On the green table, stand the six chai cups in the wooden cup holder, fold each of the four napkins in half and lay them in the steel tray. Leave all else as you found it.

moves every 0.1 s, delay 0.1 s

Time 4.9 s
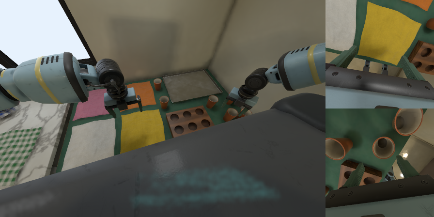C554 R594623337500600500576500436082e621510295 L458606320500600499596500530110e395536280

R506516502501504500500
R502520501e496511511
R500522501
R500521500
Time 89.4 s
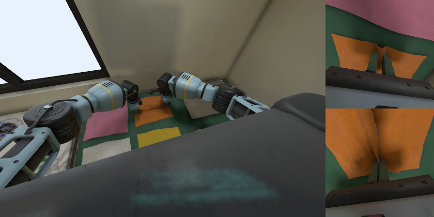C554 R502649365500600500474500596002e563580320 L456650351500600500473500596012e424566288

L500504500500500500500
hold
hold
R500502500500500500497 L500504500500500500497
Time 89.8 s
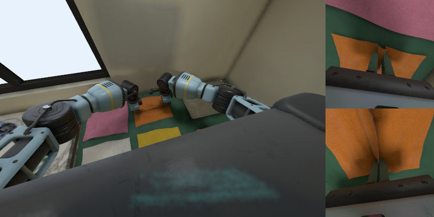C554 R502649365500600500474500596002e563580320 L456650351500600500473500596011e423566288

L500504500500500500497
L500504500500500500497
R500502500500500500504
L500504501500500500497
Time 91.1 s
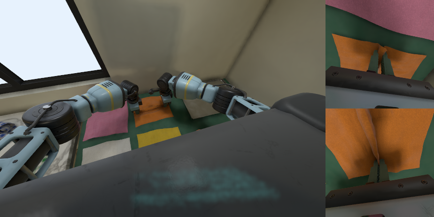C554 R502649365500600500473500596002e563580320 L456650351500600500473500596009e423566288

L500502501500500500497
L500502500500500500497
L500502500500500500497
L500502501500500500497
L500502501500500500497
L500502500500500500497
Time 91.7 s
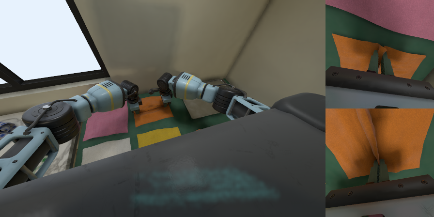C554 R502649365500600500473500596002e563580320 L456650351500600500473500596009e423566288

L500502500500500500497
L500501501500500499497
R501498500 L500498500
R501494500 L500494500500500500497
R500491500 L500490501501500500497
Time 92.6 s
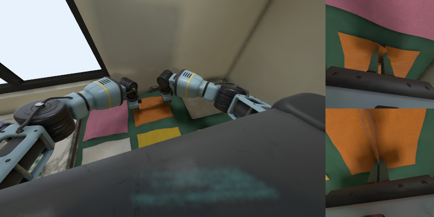C554 R502644365500600500473500596002e565578320 L456645351500600500473500596009e421563288

R500493500 L500492500500500500497
R500496500 L499495500500500500497
L500499499499500500497
L500500500500500500497
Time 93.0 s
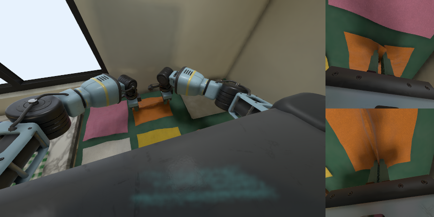C554 R502641365500600500474500596002e565577321 L456642351500600500473500596009e420560288

hold
L499501500500500500497
hold
hold
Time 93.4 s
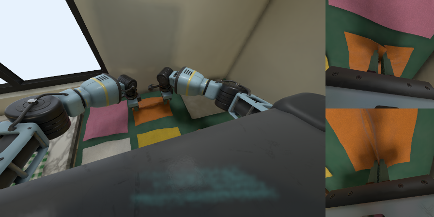C554 R502641365500600500474500596002e565577321 L456642351500600500473500596009e419560288

R500494500 L500495499
R500488500501500500500e505492503 L500488499501500501500
R500481500 L500481500502500501497
R501479500502500501500 L500479500
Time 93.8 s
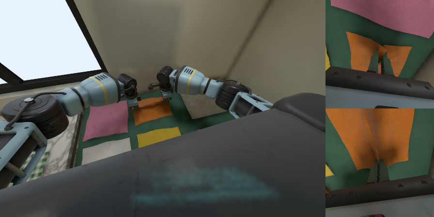C554 R502638365500600501474499596002e566575322 L456639351500600501473499596009e418558288

R501477500502500501500 L500477500502500500497
R500476501502500501500 L500476500502500500500
R500476500502500500500 L500476500502500501500
R500477500502500500500 L499477500502500501500
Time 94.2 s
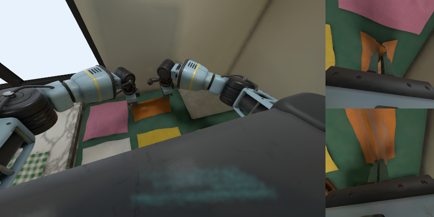C554 R502628365498600504474496596002e569572323 L456629351500600504473496596009e414552288

R500476501502500501500 L499476500
R500476501 L500476500502500500500
R500477500502500500500 L500476500502500501500
R500477500502500500500 L499477501502500501500
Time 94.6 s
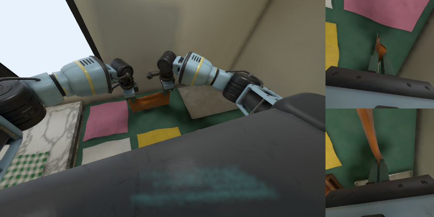C554 R502618365498600506474493596002e571568324 L456619351499600507473493596009e411546288

R500482500502500500500 L500482500
R500487501 L500487500
R500494500 L500494500
R500498500
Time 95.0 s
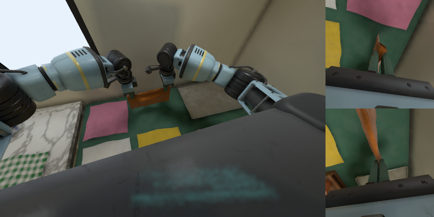C554 R502610365498600509474490596002e572565325 L456611351498600509473491596009e409542288

R500500500 L500500500501500500500
hold
hold
hold
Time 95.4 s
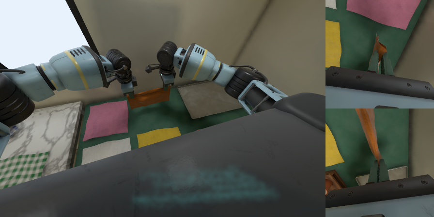C554 R502609365498600509474490596002e572564325 L456610351498599510473490596009e409541287

hold
hold
hold
hold
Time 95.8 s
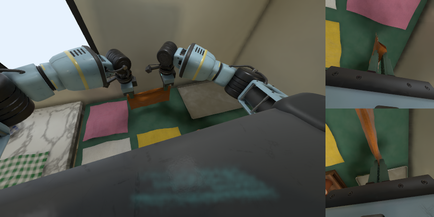C554 R502609365498600509474490596002e572564325 L456610351498599510473490596009e409541287

hold
hold
B500498498
B501494493
B502487485
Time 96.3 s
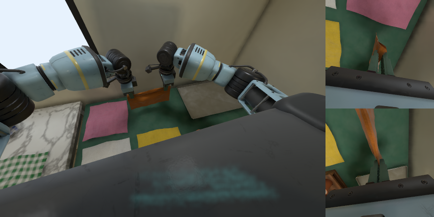C554 R502609365498600509474490596002e572565325 L456611351498599510473490596009e409541287

B503481477
B504476471
B505471466
B505468463
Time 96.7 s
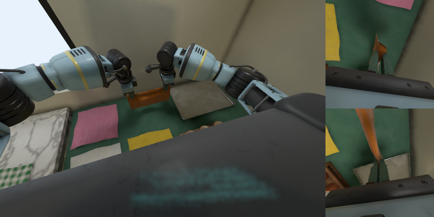C554 R503610365498600509474490596002e572564325 L456611351498600510473490596009e409541287

B505466460
B506465458
B506464458
B505466460
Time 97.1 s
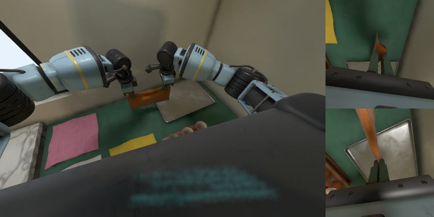C554 R502609365497600509474490596002e569565325 L456610351498600510473490596009e406541285

B504469463
B504473468
B504477473
B503483479
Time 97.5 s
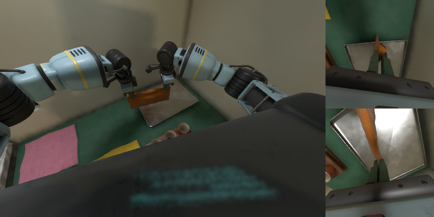C554 R502610365497600509474490596002e569565325 L456610351498600510473490596009e407541286

B502489487
B501495495
hold
hold
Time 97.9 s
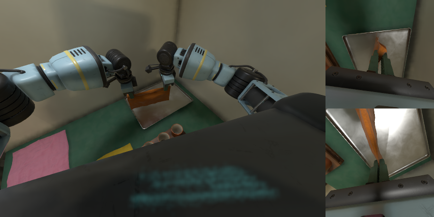C554 R502610365497600509473490596002e572565325 L456610351498600510473490596009e409541287

hold
hold
hold
hold
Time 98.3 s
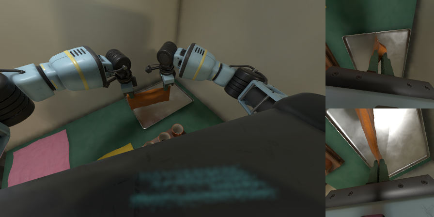C554 R502610365498600509474490596002e572564325 L456611351498599510473490596009e409541287

hold
hold
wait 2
R500500501 L500500501
R500501507501498500500 L501501504501498500500
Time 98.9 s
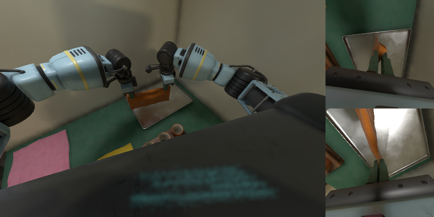C554 R502610365498600509474490596002e572565325 L456611351498599510473490596009e409541287

R499501515502495501500 L502502508502495501500
R499502524503492501500 L503503513503493502500
R499503530504491501500 L504503517503491502500
R498504532505490502500 L503505519504490502500
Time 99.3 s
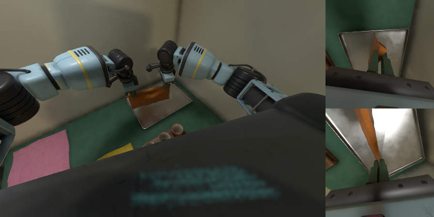C554 R502610371496599511467488594002e570564326 L457611354496599512467487594009e412542289

R496506532505490502500 L502506518504490502500
R494508530505490502500 L501509516504491502500
R492510529505491503500 L500511516505491502500
R492511526504492503500 L499512514504492502500
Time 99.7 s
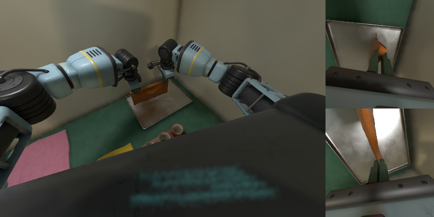C554 R501612383492598516456482588002e565563326 L457613361492598516456482588009e420544291

R494512520504493502500 L500511510504493502500
R498513510503496501500 L502512504503496502500
R501514502502498501500 L503513498502498501497
R503513496502499501500 L504514494501499501497
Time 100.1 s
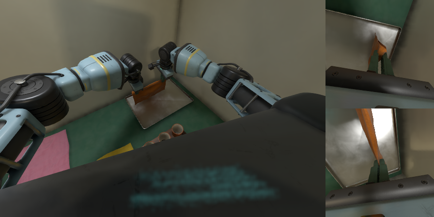C554 R498618393487597521446476581002e559564326 L458619366486597521446475581009e426547292

R505513492 L505514492501500501497
R508512490501500501500 L507512490502500501497
R508510488 L507509489502500501497
R509508487501500501500 L508508487501500501497
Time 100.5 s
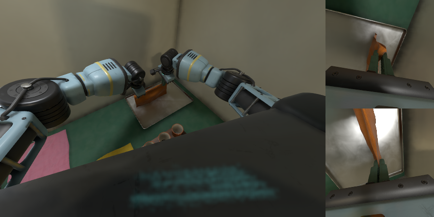C554 R500624390485596523446473580002e564568325 L460625363485596523446473580009e425550291

R509508487501500501500 L509508487501500500497
R509509487501500501500e520504496 L509508487501500500497
R509509487501500501500 L509508487501500501497
R509509488501500501500 L508509487500500501497
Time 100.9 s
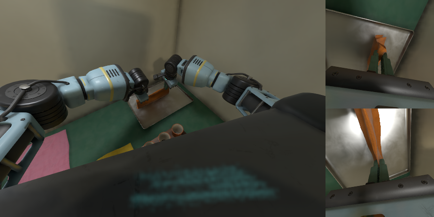C554 R504627385484596524446471579002e573571323 L464628358484596525446471579009e423550291

R509510488 L509510487500500501497
R508510488 L508511488
R508510488501500501500 L508511488501500500500
R508511487 L508511488501500500497
